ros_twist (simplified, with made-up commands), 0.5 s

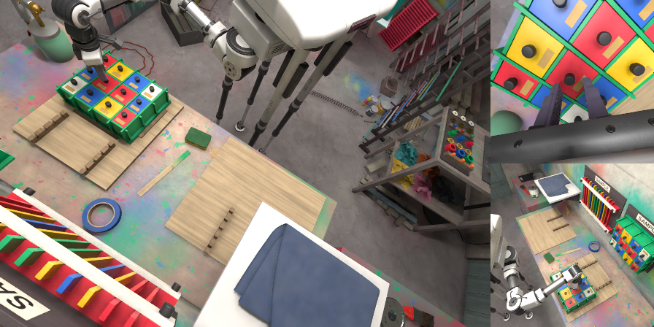R 681 -208 1041, 1 -1 -100, 29 96 -1, 30. Base. Camera 748 466 1753, -38 -16 -91, -78 59 22

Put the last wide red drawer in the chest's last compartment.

twist: {linear: {x: -0.075, y: 0.184, z: 0.058}, angular: {x: 0.00, y: 0.00, z: 0.00}}
gripper: {position: 0.030}
cmd_vel: {linear: {x: 0.000, y: 0.000}, angular: {z: 0.000}}
